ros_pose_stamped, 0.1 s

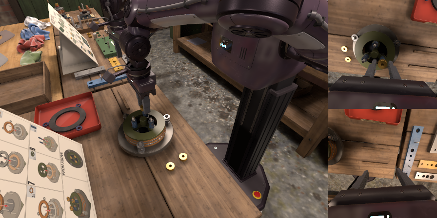R 408 -307 172, 0 1 -100, 18 -98 -1, 80. L 435 -45 125, 0 0 -100, 3 -100 0, 34. Base. Camera 574 424 537, -30 -68 -66, -90 44 -5
right_pose: {position: {x: 0.4083, y: -0.3072, z: 0.1723}, orientation: {x: -0.996, y: -0.090, z: 0.000, w: 0.003}}
right_gripper: {position: 0.0802}
left_pose: {position: {x: 0.4353, y: -0.0445, z: 0.1248}, orientation: {x: 1.000, y: 0.017, z: -0.002, w: 0.001}}
left_gripper: {position: 0.0340}
base: {forward: 0.0000, left: 0.0000, turn_left: 0.000}

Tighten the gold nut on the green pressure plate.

right_pose: {position: {x: 0.4082, y: -0.3073, z: 0.1721}, orientation: {x: -0.996, y: -0.090, z: 0.000, w: 0.003}}
left_pose: {position: {x: 0.4357, y: -0.0451, z: 0.1241}, orientation: {x: 0.969, y: 0.246, z: 0.001, w: -0.002}}
